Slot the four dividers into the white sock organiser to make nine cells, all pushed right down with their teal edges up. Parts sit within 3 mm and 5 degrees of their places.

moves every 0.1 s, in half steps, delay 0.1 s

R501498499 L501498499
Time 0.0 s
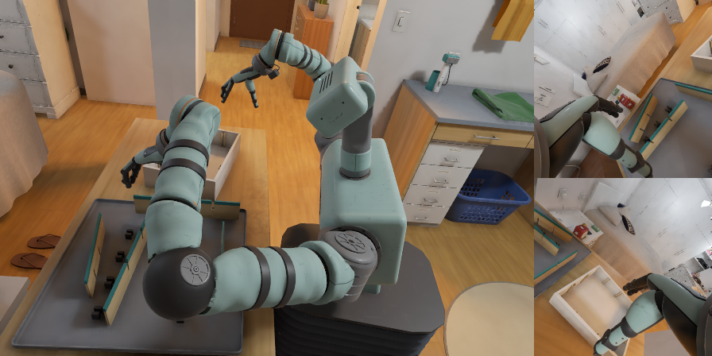C537 R492610491500600500401500516080t513490603i518589604m503590605e562597537 L452618393500600500599500485081t513510603i518411604m503410605e483593317

R504492498 L504492498e503492500
R507480498e500486500 L505480497e513470498
R507466498500500503500e501474499 L505466497500500503500e520452496
R507456498e499464499 L507454498e523444499
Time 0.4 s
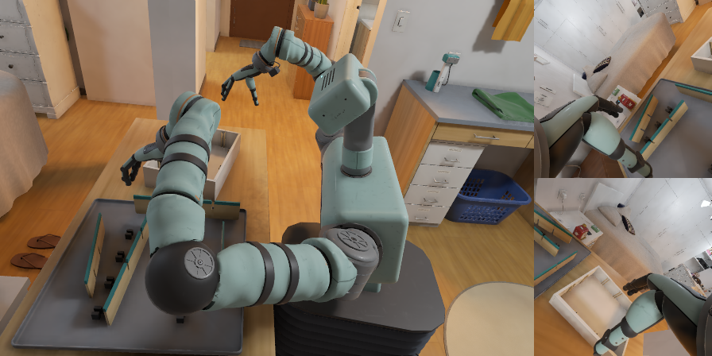C537 R492607491500600500401500515080t513490603i518589604m503590605e563595536 L452615393500600500599500485081t513510603i518411604m503410605e484590317

R505448497e496458499 L507446498e521440500
R503446497e491456498 L504444498e520440502
R501450499e493458499 L500450497e517446502
R500452500e497456497 L499454499e517448502
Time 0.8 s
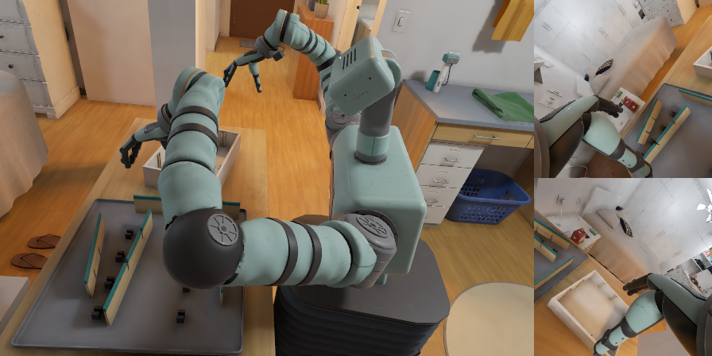C537 R493596491499600500401499515080t513490603i518589604m503590605e563586536 L453603393499600500599501485081t513510603i518411604m503410605e489576317

R500458497e500458497 L501458499e514454502
R501462499e501462499 L501464499e511460502
R501460499e501462499 L501462499e510460501
R501456499e500458497 L501456499e511456502
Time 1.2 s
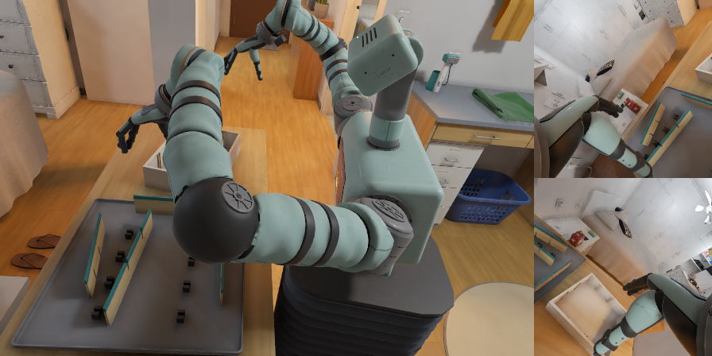C537 R492587491499600500401499515080t513490603i518589604m503590605e564577536 L453595393499600500599501485081t513510603i518411604m503410605e493565317

R501458499e500460497 L501460499e510458504
R501462499e500462497 L501464499e509460502
R500462497e500460497 L500462497e509460502
R500460497e500458497 L500458497e509458502
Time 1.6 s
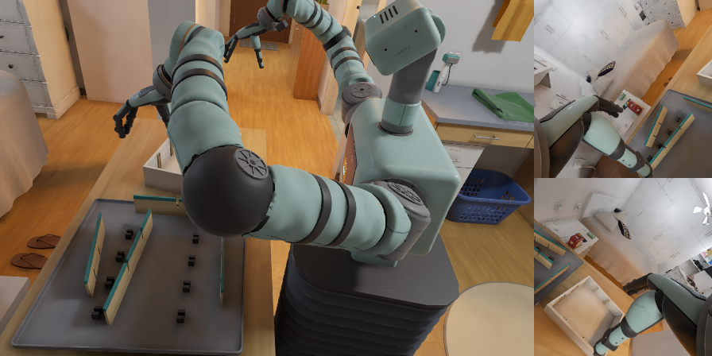C537 R492579491499600500401499515080t513490603i518589604m503590605e564568535 L453586393499600500599501485081t513510603i518411604m503410605e495556318

R501458499500500500500e500456497 L501458499e509456502
R501462499e503456497 L501462499501500499500e507456504
R501472499e504460498 L501474499e506464502
R500484497500500500500e501476499 L500486497500500500500e501478501
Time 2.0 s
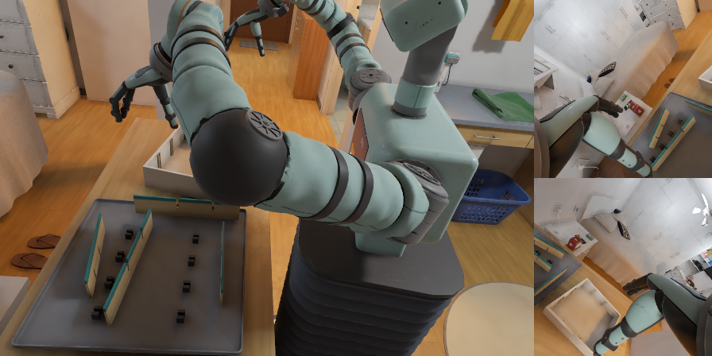C537 R492571491500600500401500515080t513490603i518589604m503590605e565558534 L452578393500600500599500485081t513510603i518411604m503410605e498546318

R500494497e499492499 L500496497
hold
L501496499
hold
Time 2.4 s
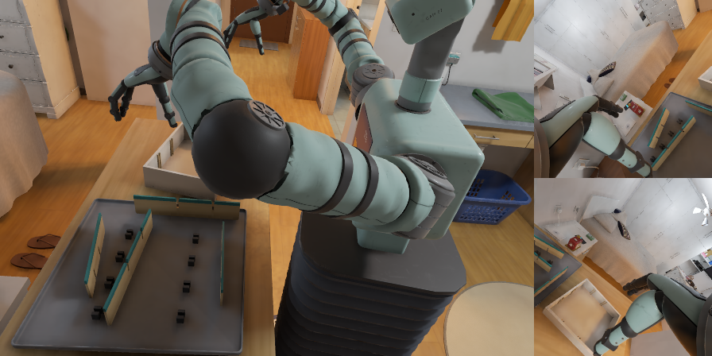C537 R492571491500600500401500515080t513490603i518589604m503590605e566555534 L452578393500600500599500485081t513510603i518411604m503410605e498543318

hold
B499499503
B496496513
B492491527
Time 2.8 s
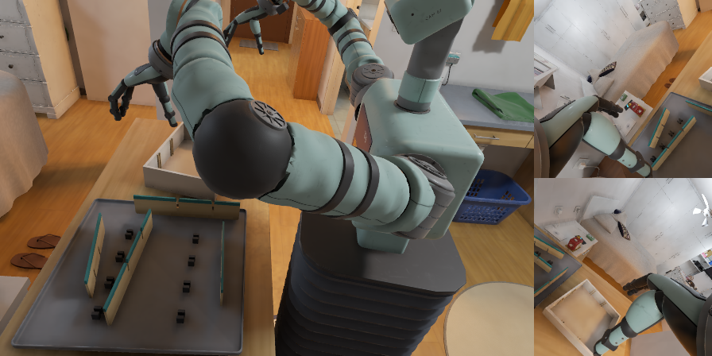C537 R491570491500600500401500515080t513490603i518589604m503590605e566555534 L453578392500600500599500486081t513510603i518411604m503410605e498543318

B488486541
R507496504500500500500 B484483552
B482480562
R506496502 B480477569
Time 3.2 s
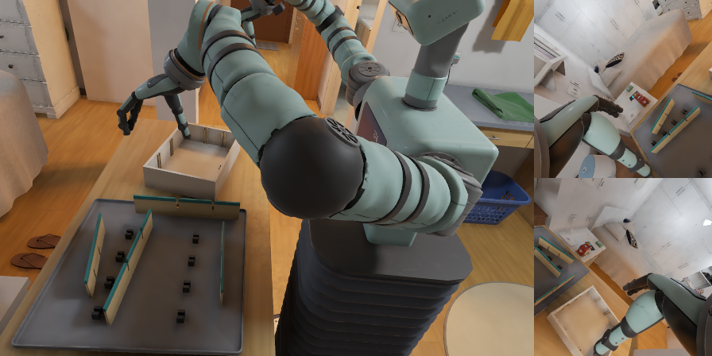C537 R486570482500600500400500498080t513490603i518589604m503590605e552555537 L464578379500600500600500502081t513510603i518411604m503410605e522543313

B479475572
B479475572
B480477570
B482479564
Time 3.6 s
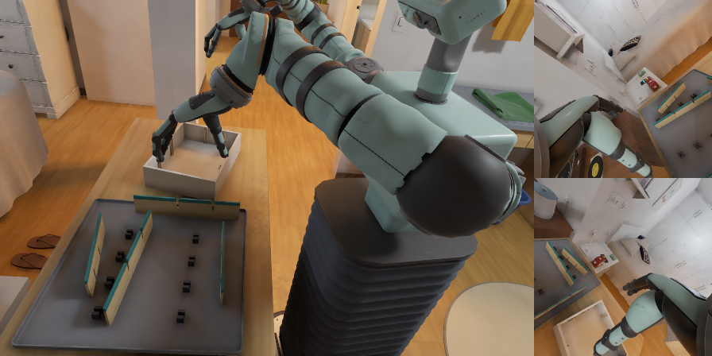C537 R482570471500600500402500479080t513490603i518589604m503590605e538555538 L480578366500600500598500521081t513510603i518411604m503410605e545543312

B484481556
B487485545
B491490532
B495494518
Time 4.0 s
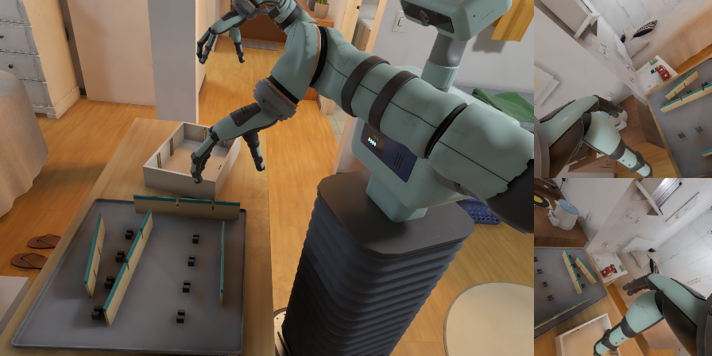C537 R480570462500600500407500464080t513490603i518589604m503590605e523555536 L494577357500600500593500536081t513510603i518411604m503410605e569543314

hold
hold
hold
hold
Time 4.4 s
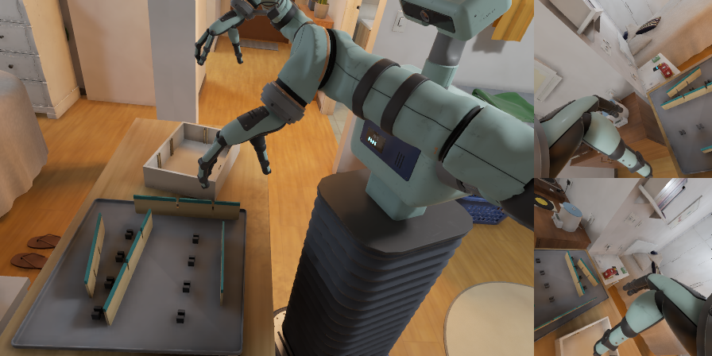C537 R479570460500600500407500462080t513490603i518589604m503590605e520555535 L496578356500600500592500538081t513510603i518411604m503410605e574543315

hold
R500520497500490500500t500502501i500498501m500498500
R491548489500478500500t500507501i500493501m500492500
R483572483500468500500t500511501i500489501m500488500
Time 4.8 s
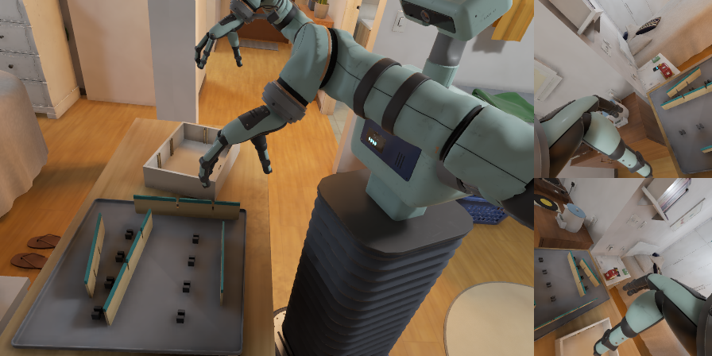C537 R479574460500600500410500457080t513491604i518588605m503589605e521555536 L496577356500600500593500538081t513510603i518411604m503410605e574543315

R479590479500460500500t500512500i500488500m500488500
R479600476499456501500t500512500i500489500m500488500 L501498499
R479606476499454501500t500512500i500489500m500488500
R479608476499452501500t500513500i500488500m500488500
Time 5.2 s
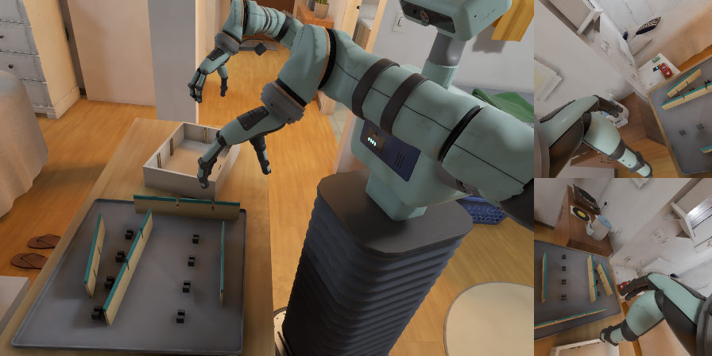C537 R473598454500600500430501429052t513507604i518572606m503572605e519567537 L496578356500600500593500538081t513510603i518411604m503410605e574543315

R477608474499452501500t500513500i500489500m500488500
R477608474500454500500t500511500i500488500m500488500
R476610476500454500500t500509500i500495500m500495500
R479608476499454501500t500503500i500494500m500495500
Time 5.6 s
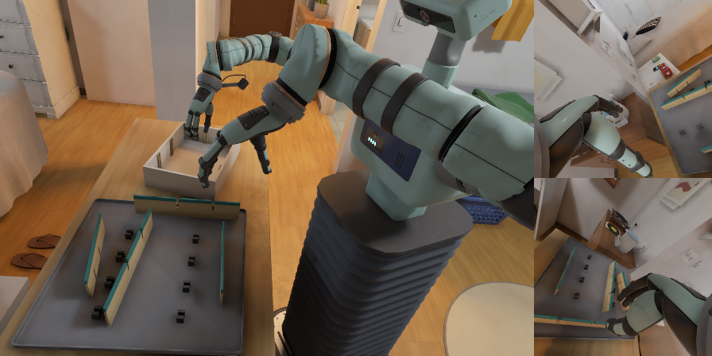C537 R468619450501600500456501410028t513519605i518559606m503559605e514579535 L496578356500600500593500538081t513510603i518411604m503410605e574543315

R479608476499454501500t500503500i500497500
R480608477500456503500t501506498i500493498m500496499
R485606478500460503500t500501500i500499500m500499500
R486596482500470500500
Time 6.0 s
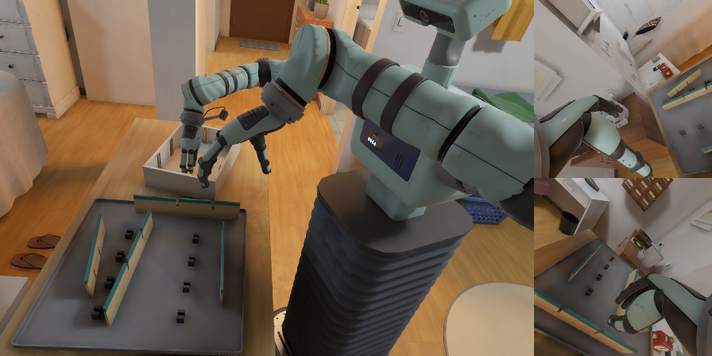C537 R463644445501600500488500401018t513524604i518554605m503556605e509597526 L496578356500600500593500538081t513510603i518411604m503410605e574543315

R491580486500478500500
R497558492500486503500
R500540497500492503500
R501522499t500501500
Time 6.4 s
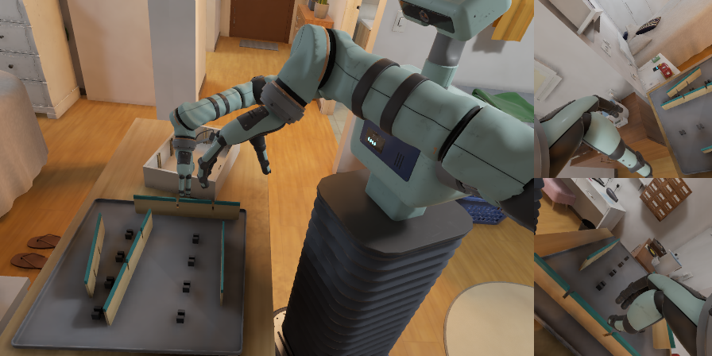C537 R460661442501600499504499400020t513522605i518555606m503556605e508610516 L496578356500600500593500538081t513510603i518411604m503410605e574543315

R501508499
R503502500
hold
hold
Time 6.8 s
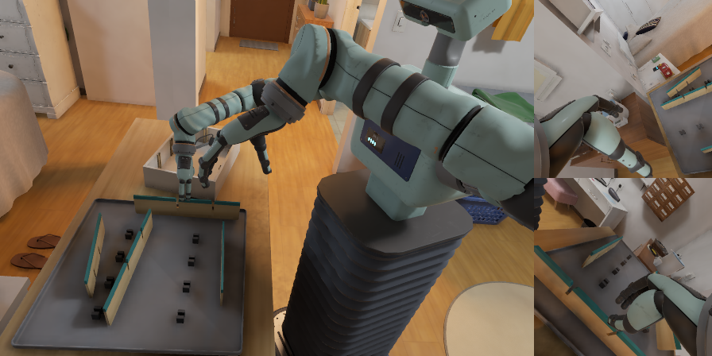C537 R460663442500600500504499400020t513523605i518555606m503556605e508611516 L496578356500600500593500538081t513510603i518411604m503410605e574543315

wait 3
R504492498
hold
R503494500
hold
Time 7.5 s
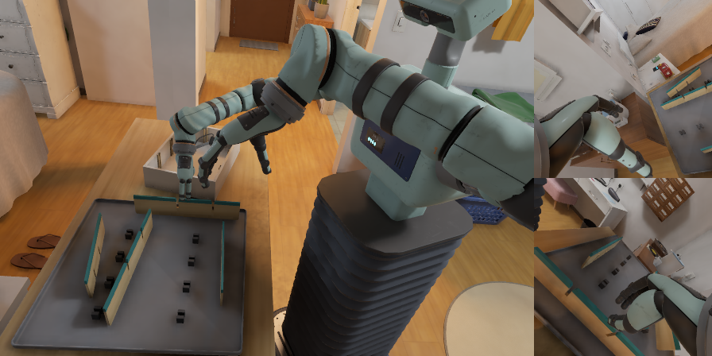C537 R460662442500600500504500400020t513523605i518555606m503556605e508611516 L496578356500600500593500538081t513510603i518411604m503410605e574543315

hold
R501510508501502501500
R501526514t500503500i500496500m500497500
R504542511t500505500i500494500m500495500
R502554504t500505500i500494500m500495500
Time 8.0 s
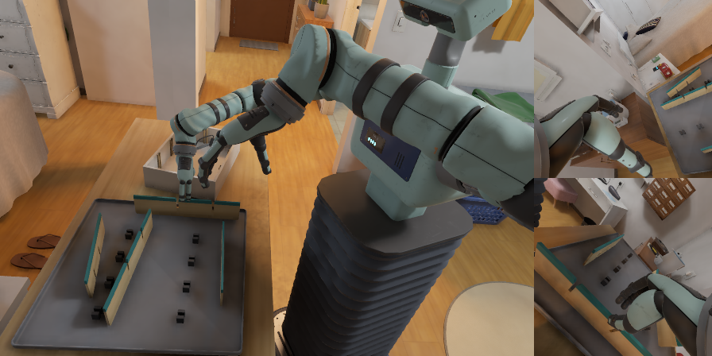C537 R460666444500600500503500400019t513524605i518555606m503555605e509612517 L496578356500600500593500538081t513510603i518411604m503410605e574543315

R501552501t500505500i500494500m500494500
R503540500t500505500i500494500m500494500
R503524500t500505500i500493500m500494500
R503512500t500505500m500494500
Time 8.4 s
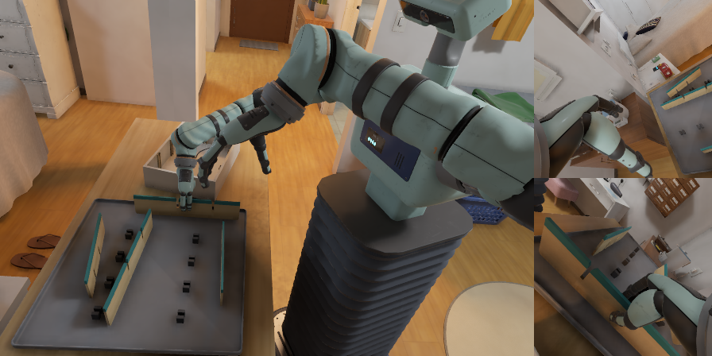C537 R460677444500600500504500400006t513530605i518547606m503549606e511618514 L496578356500600500593500538081t513510603i518411604m503410605e574543315

R503504500t500502499m500499499
Rt500508497i499494497m500499498
Rt501513495i499491496m500498498
Rt502515494m500497498
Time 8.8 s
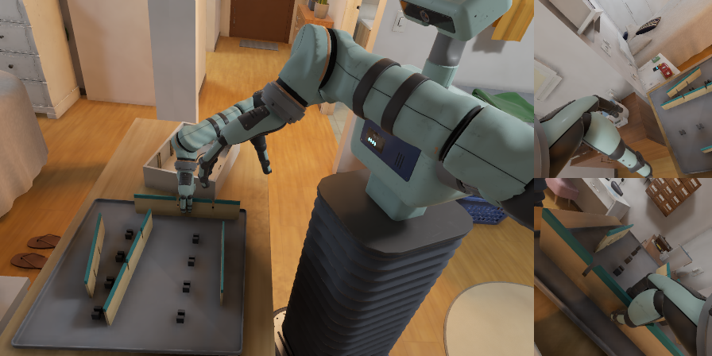C537 R460679444500600500503500400002t513530605i518544606m503546605e511619513 L496578356500600500593500538081t513510603i518411604m503410605e574543315

Ri499490496m500496499
hold
R503494500
R503482500
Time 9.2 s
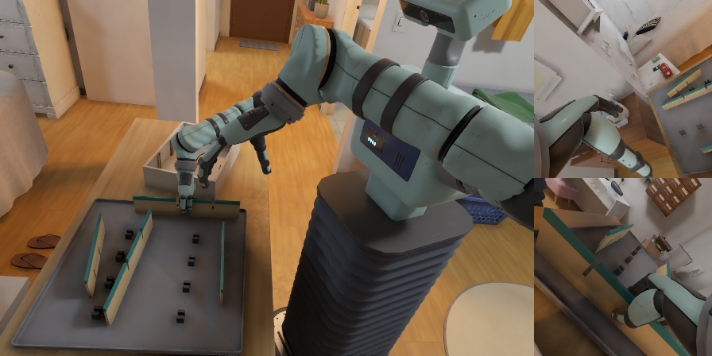C537 R460679444500600500503500400000t513532604i517545606m503546605e511619513 L496578356500600500593500538081t513510603i518411604m503410605e574543315

R503464500
R503442500
R501420499500502500500
R500400503500504500500
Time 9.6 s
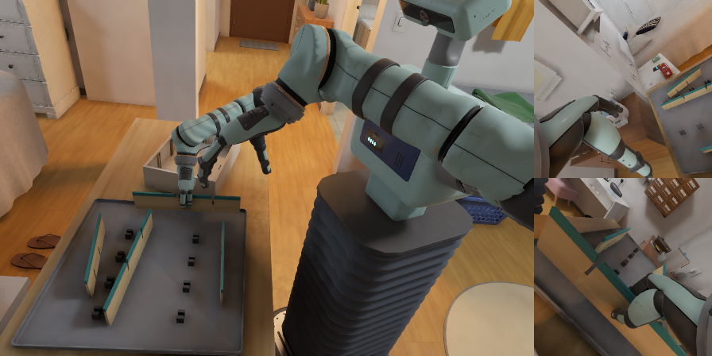C537 R460672444500600500503500400000t513533604i517545606m503546605e511615515 L496578356500600500593500538081t513510603i518411604m503410605e574543315

R501392511500508500500
R498408536500528500500
R494434561501548499500
R492460576499556499500
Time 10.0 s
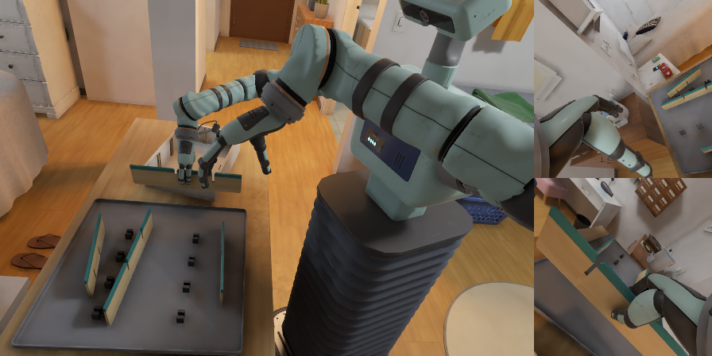C537 R460652448499600501492501400000t513533604i517545606m503546606e510604524 L496578356500600500593500538081t513510603i518411604m503410605e574543315

R490478577499558499500
R490490577500558500500t501512496m501495498
R492496576500558500500
R492496576500560500500
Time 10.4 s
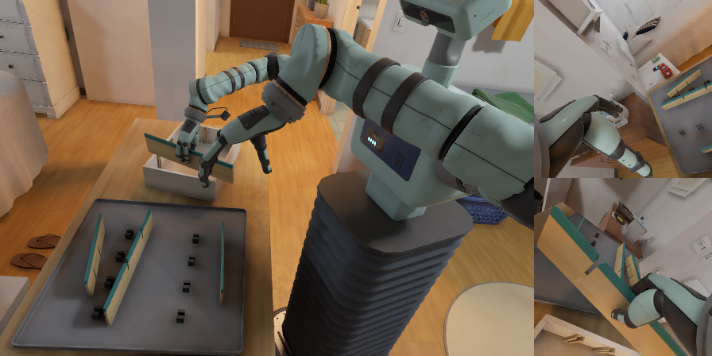C537 R457646467500600500446500416000t513532604i517545606m503545606e521591540 L496578356500600500593500538081t513510603i518411604m503410605e574543315

R492496573500560500500
R493496574500560500500
R492496576500558500500
R492496576501558501500
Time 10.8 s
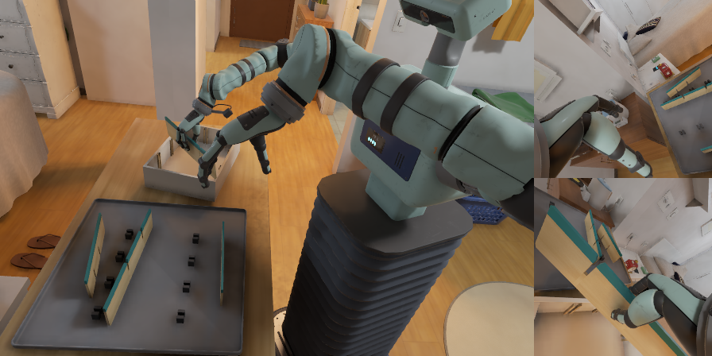C537 R455646482500600500417500444000t513532604i517544606m504545606e526585544 L496578356500600500593500538081t513510603i518411604m503410605e574543315

R492498576501560501500
R492500576500560500500
R492504573501558499500
R494512564503552500500
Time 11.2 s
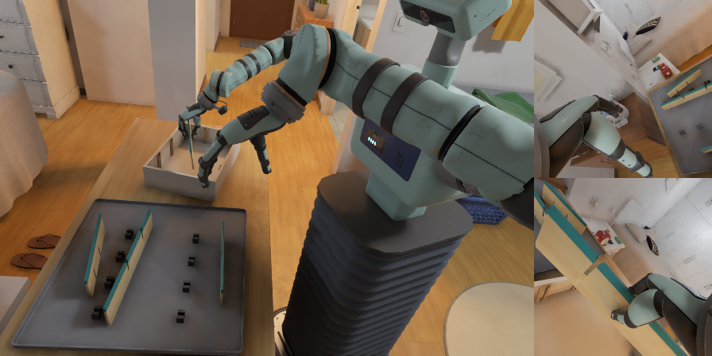C537 R452647501500600499400500491000t513532604i517544606m504545606e531578547 L496578356500600500593500538081t513510603i518411604m503410605e574543315

R495522554501544501500
R498528536501530501500
R501530520503516500500
R502522507501508499500
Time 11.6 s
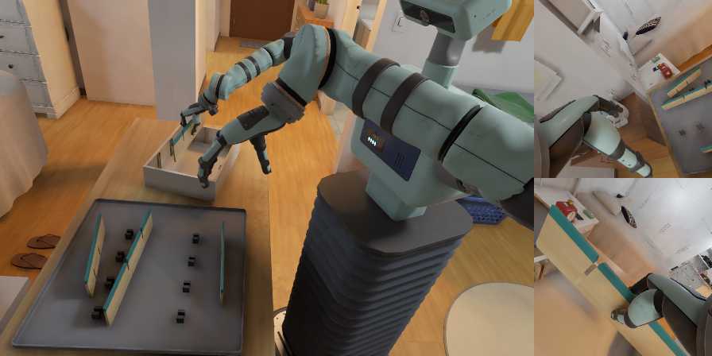C537 R451652510499600500402500518000t513532604i517544606m504545606e531581548 L496578356500600500593500538081t513510603i518411604m503410605e574543315

R503510500
hold
R504496498
R503496500
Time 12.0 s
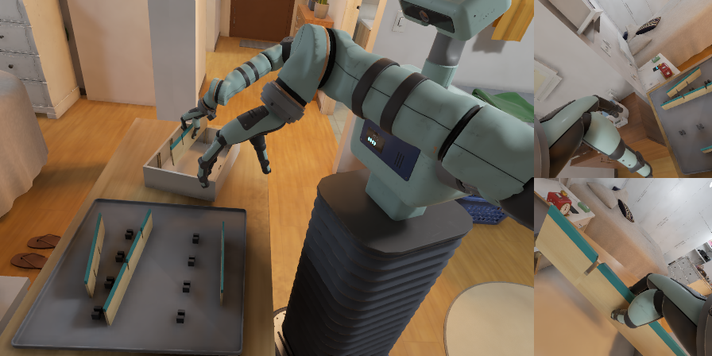C537 R451655511500600500402500521000t513532604i517544606m504545606e531584547 L496578356500600500593500538081t513510603i518411604m503410605e574543315

hold
R504498498500498503500
R505502497505498512500
R507508495510498519500
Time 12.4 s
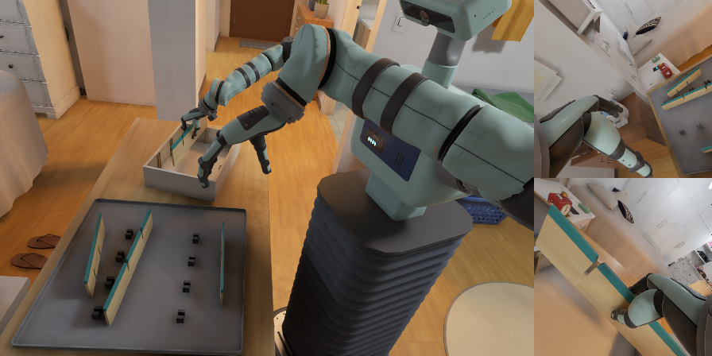C537 R451656511496600501402496520000t513532604i517544606m504545606e531585548 L496578356500600500593500538081t513510603i518411604m503410605e574543315

R507514495506498514500
R504518498
R503516500
R501510501
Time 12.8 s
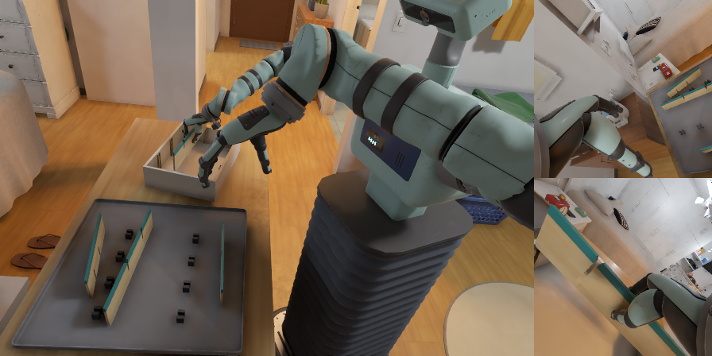C537 R451660511490599504402490519000t513532604i517544606m504545606e532588548 L496578356500600500593500538081t513510603i518411604m503410605e574543315

R503508500501500501500
R504506498503500500500t502513495m500496497
R504502498
hold
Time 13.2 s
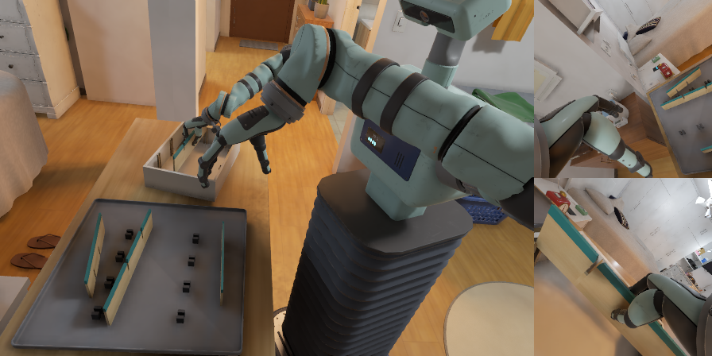C537 R451662511491599505402490519000t513532604i517544606m504545605e532591547 L496578356500600500593500538081t513510603i518411604m503410605e574543315

hold
R501500499501500501500
R500506497503500500500
R501512499
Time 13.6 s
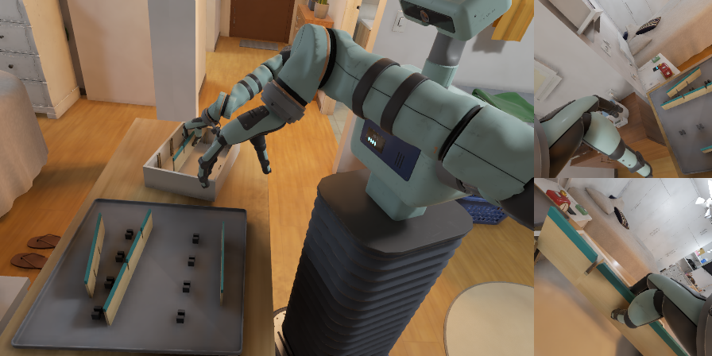C537 R451664511491599506402490519000t513532604i517545606m504545605e532592547 L496578356500600500593500538081t513510603i518411604m503410605e574543315

R503516500
R504520498
R504524498
R503524500
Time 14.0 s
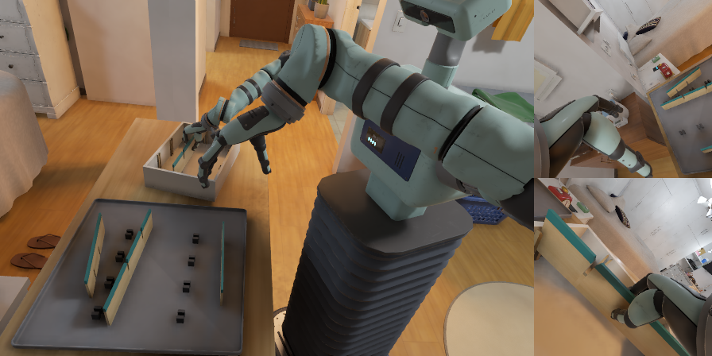C537 R451668511491599507402490519000t513532604i517545606m504545605e532595546 L496578356500600500593500538081t513510603i518411604m503410605e574543315

R503524500
R503522500
R503520500
R503516500
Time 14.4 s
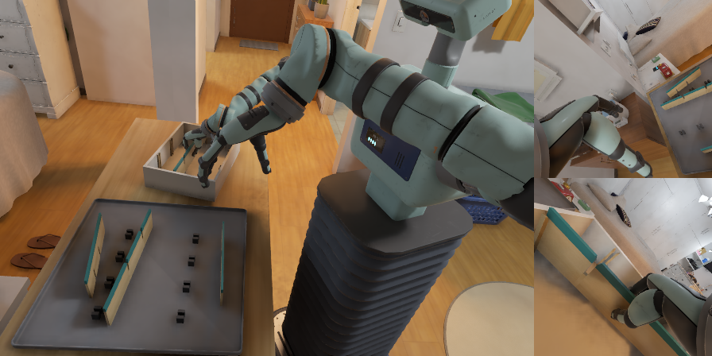C537 R451674511491599506402490519000t513532604i517545606m504545605e532600545 L496578356500600500593500538081t513510603i518411604m503410605e574543315

R503512500
R501508499
R501506499
hold
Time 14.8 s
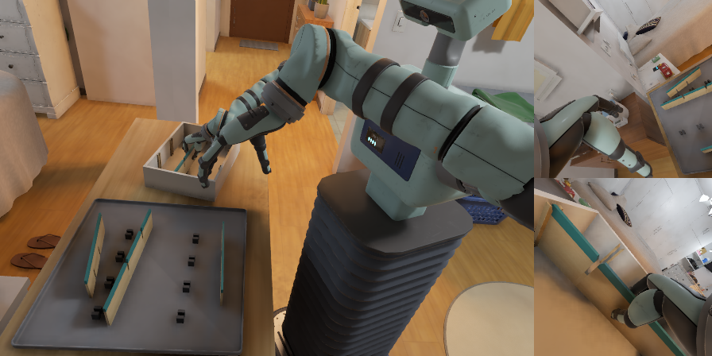C537 R451677511491599506402490519000t513532604i517544606m504545605e532603544 L496578356500600500593500538081t513510603i518411604m503410605e574543315

hold
hold
Rt502509497i500492497m500497499
R503498500t501503499i500497499m500499500
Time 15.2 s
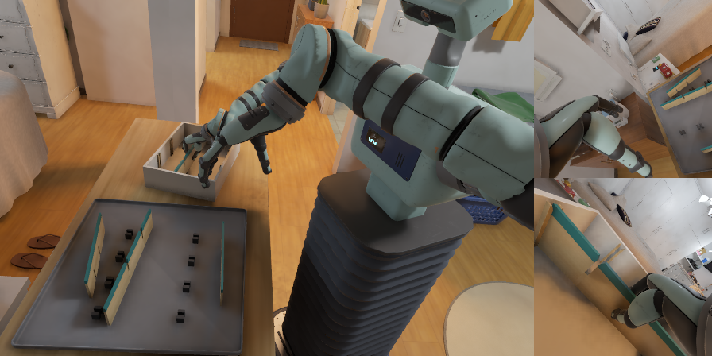C537 R451677511491599506402489519000t513532604i517544606m504545605e532603544 L496578356500600500593500538081t513510603i518411604m503410605e574543315

Rt500499500i500501500m500501500
Rt500499500i499501500m500501500
Rt500498500i499502500m500502500
Rt500498500i500502500m500503500
Rt500494500i500507500m500506500
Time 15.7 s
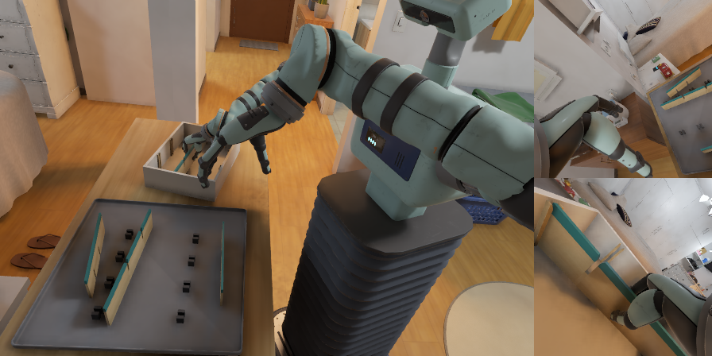C537 R451677511491599506402490519004t513530604i517547606m504547605e532603544 L496578356500600500593500538081t513510603i518411604m503410605e574543315

R504494498t500493500i500509499m500507500
R504480498t500495500i500508499m500506500
R501462499
R501438499i501502500
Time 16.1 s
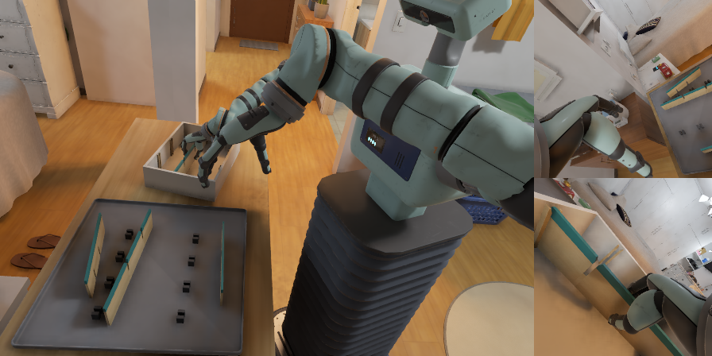C537 R451674511491599506402490519019t513524604i517555605m504555605e532600545 L496578356500600500593500538081t513510603i518411604m503410605e574543315

R501418499
R503418497
R501434499e493444505
R501458499e496466502
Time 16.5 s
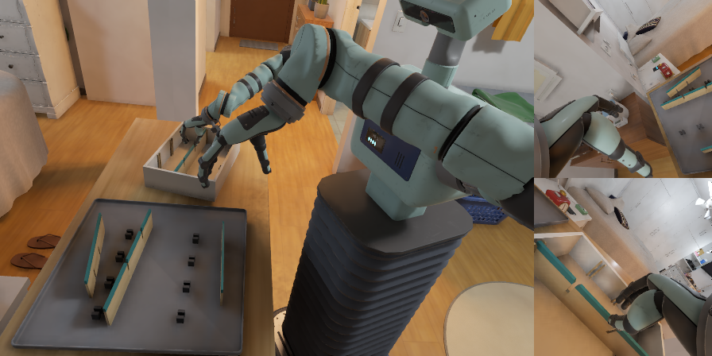C537 R451660511490599507402489519020t513523604i518556605m504555605e532591547 L496578356500600500593500538081t513510603i518411604m503410605e574543315

R503482500
hold
hold
hold
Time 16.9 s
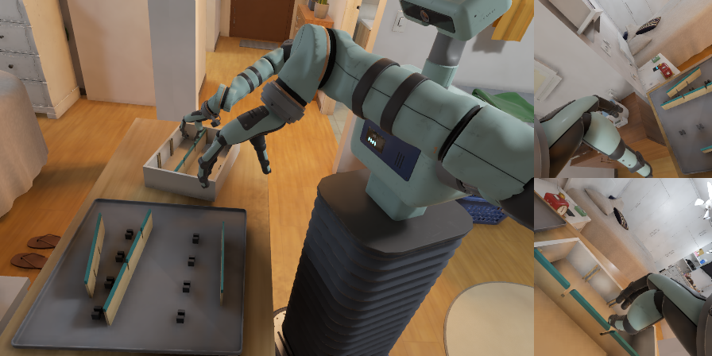C537 R451656511491599507402490519020t513523604i518556605m504555605e532586548 L496578356500600500593500538081t513510603i518411604m503410605e574543315

B499499504
B498499514
B497498526
B495496537
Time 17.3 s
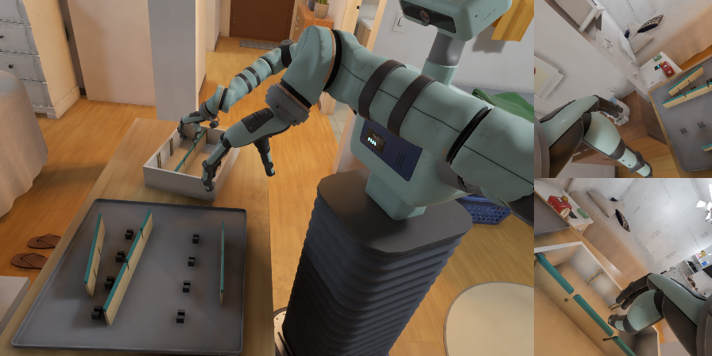C537 R449657507491599506402490516020t513523604i518556605m504555605e530586547 L498578354500600500591500541081t513510603i518411604m503410605e576543315

B493495548
B492494558
B491493565
B490492570
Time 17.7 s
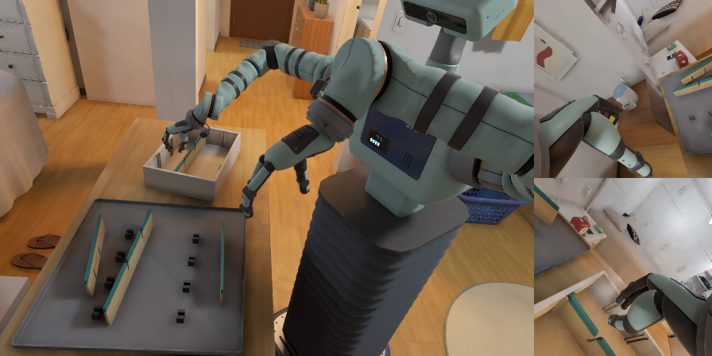C537 R441656486490599505401490501020t513523604i518556605m504555605e516586539 L514578342500600500584500554081t513510603i518411604m503410605e594543316

B490492574
B490492576
B490492576
B490493573
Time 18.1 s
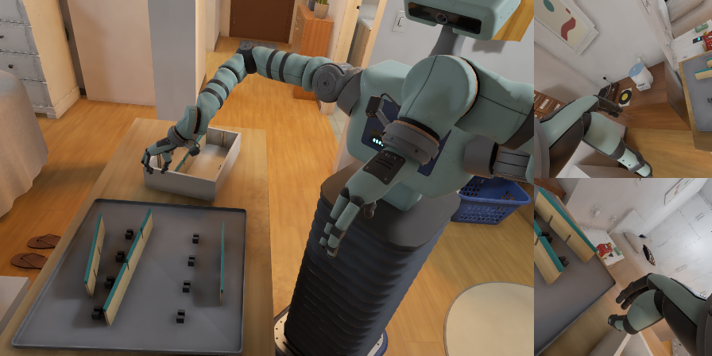C537 R435656454489599502403490478020t513523604i518556605m504555605e496586522 L538578330500600500570500572081t513510603i518411604m503410605e622543323

B490493568
B491493561
B493494553
B494496544
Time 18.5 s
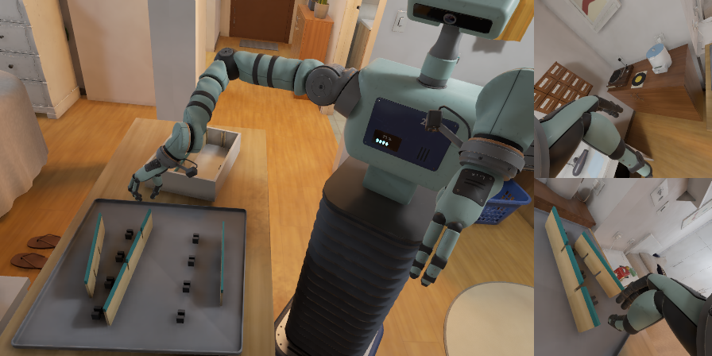C537 R436656423489599500410490458020t513523604i518556605m504555605e479586500 L564577324500600500552500585081t513510603i518411604m503410605e651543337

B495497532
B497498520
B499499509
hold
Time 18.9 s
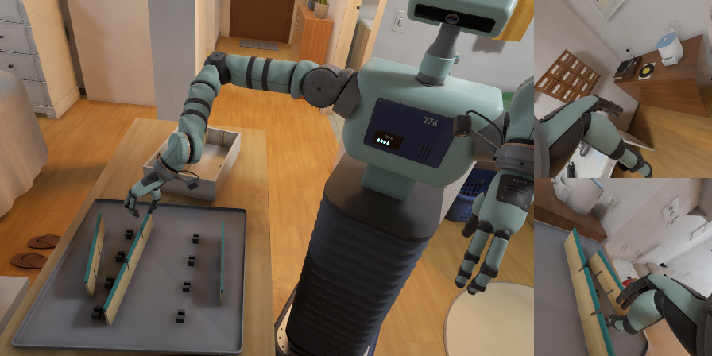C537 R438656412489599499413490451020t513523604i518556605m504555605e476586493 L572578323500600500546500589081t513510603i518411604m503410605e658543342

hold
hold
hold
hold
hold
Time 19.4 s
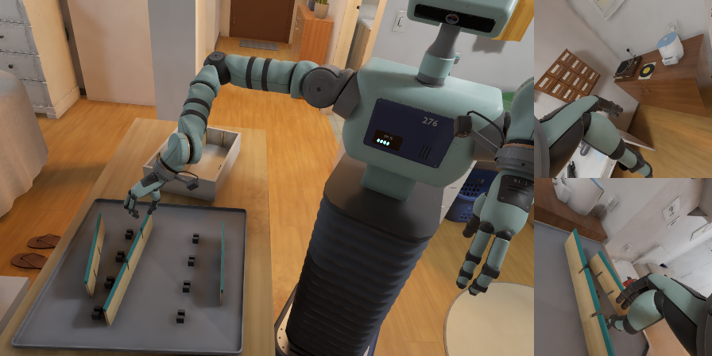C537 R438656413489599499413490451020t513523604i518556605m504555605e476586493 L572578323500600500546500589081t513510603i518411604m503410605e658543342

hold
R502486486500508497500
R501476469500518497500
R498478451500528494500
R497488434499538492500
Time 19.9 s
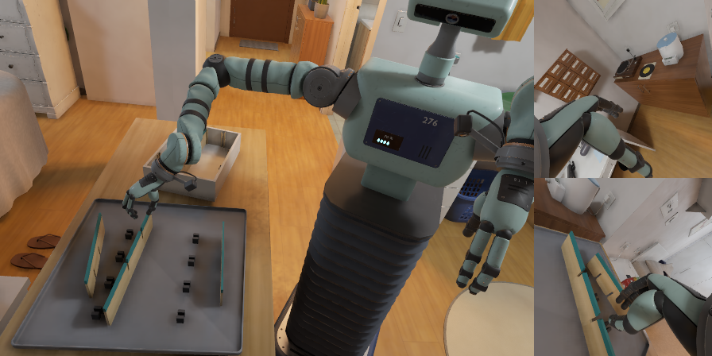C537 R438654408491600500409491460020t513523604i518556605m504555605e475591487 L572578323500600500546500589081t513510603i518411604m503410605e658543342

R498498424499544492500
R498506421499544492500
R500520433498536493500
R501532453498528496500
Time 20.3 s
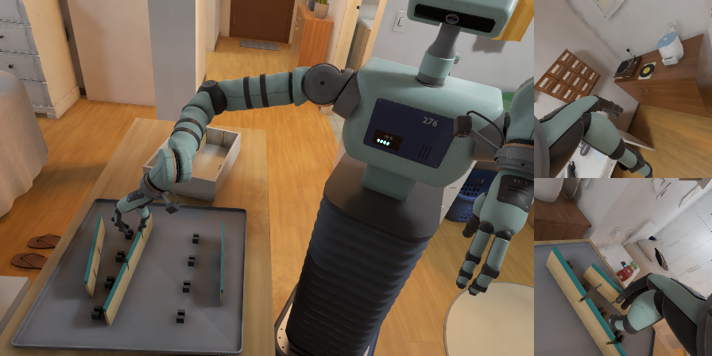C537 R437654393498600501401498487020t513523604i518556605m504555605e474602470 L572578323500600500546500589081t513510603i518411604m503410605e658543342

R503534476499516499500
R502526491499506501500
R503516500499502501500
R503510503
